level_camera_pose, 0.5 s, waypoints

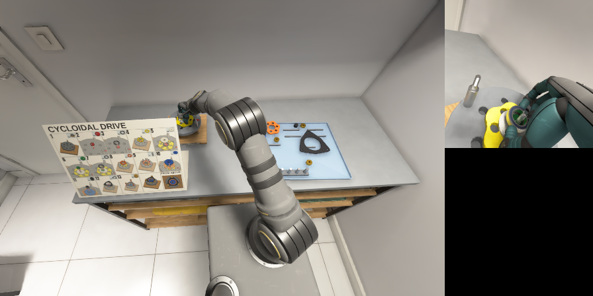R -183 598 559, -30 95 -6, -47 -9 88, 17, tips 14 19 91, 14 59 92, 5 37 57. Base. Head -6 57. Camera 691, 0 83 55, 100 0 0
R454650390470595494453491588017t500500500i500500500m500500500 B500500500 E500500

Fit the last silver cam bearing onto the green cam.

R454651390470595494453491588014t500502499i500497499
